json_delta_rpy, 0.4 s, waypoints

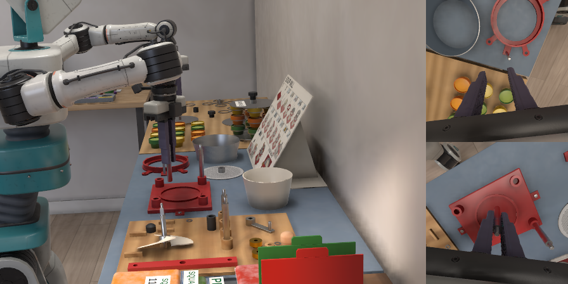R 401 -8 114, 0 -1 -100, 74 67 -1, 13. L 491 409 178, 0 0 -100, -98 -21 0, 40. Base. Camera 150 -1562 571, 23 94 -26, 97 -25 -4

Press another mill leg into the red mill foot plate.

{"right": {"position": {"x": -18.3, "y": 67.5, "z": -0.6}, "rotation": {"roll": 0.5, "pitch": -0.2, "yaw": 0.0}, "grip": 0.00}, "left": {"position": {"x": -0.2, "y": -0.3, "z": 0.2}, "rotation": {"roll": -0.1, "pitch": 0.0, "yaw": 0.0}}, "base": {"forward": -0.2, "left": -0.1, "turn_left": 0.0}}
